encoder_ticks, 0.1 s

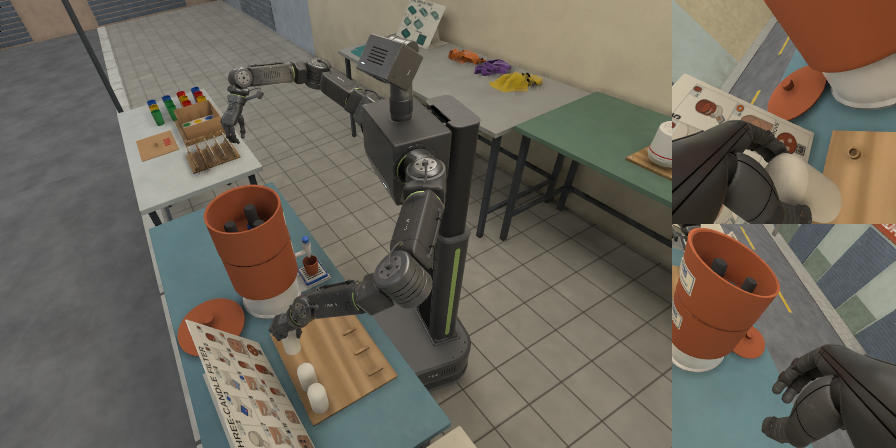R joints 123 72 -110 90 117 -69 -29, 520 -359 1186, 0 0 -100, 71 71 0, 22, tips 13 22 105, 20 57 105, 5 56 105, -8 34 56, -18 33 50. L joints 85 60 -121 99 55 -21 36, 519 270 865, 0 0 -100, -89 46 0, 43, tips 13 -11 104, 20 -67 105, 5 -67 105, -8 -34 51, -18 -33 46. Torso joints 783. Base. Camera 456 964 1858, -13 -74 -66, -96 27 -11
3446,2866,798,3072,3383,1264,1715,22,13,22,105,20,57,105,5,56,105,-8,34,56,-18,33,50,3013,2735,667,3174,2668,1813,2460,43,13,-11,104,20,-67,105,5,-67,105,-8,-34,51,-18,-33,46,783,0,0,2048

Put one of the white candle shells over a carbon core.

3444,2866,799,3072,3382,1265,1715,22,13,21,104,20,57,105,5,56,105,-8,34,55,-18,33,49,3129,2793,673,3258,2811,1719,2348,29,13,-24,102,20,-62,105,5,-61,104,-8,-34,50,-17,-33,46,784,0,0,2048
